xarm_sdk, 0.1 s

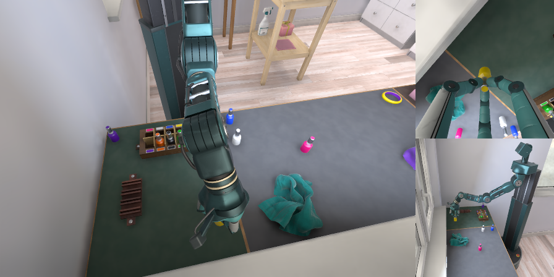R 600 -316 139, 0 0 -100, -99 16 0, 10, tips 0 -13 151, 11 6 151, -12 7 151. Base. Camera 689 -418 622, -47 36 -80, 61 79 -1
arm.set_servo_cartesian([600.2, -316.5, 139.2, 180.0, -0.3, -99.1])
arm.set_gripper_position(56)
arm.move_thumb(0.0, -12.8, 151.2)
arm.move_index(11.1, 6.4, 151.4)
arm.move_middle(-12.1, 7.0, 151.4)
base.move(0.0, 0.0, 0.0)

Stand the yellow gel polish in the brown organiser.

arm.set_servo_cartesian([600.4, -316.7, 160.7, 180.0, -0.3, -99.1])
arm.set_gripper_position(116)
arm.move_thumb(0.0, 11.4, 135.5)
arm.move_index(-19.5, -11.1, 125.9)
arm.move_middle(19.0, -10.5, 126.3)
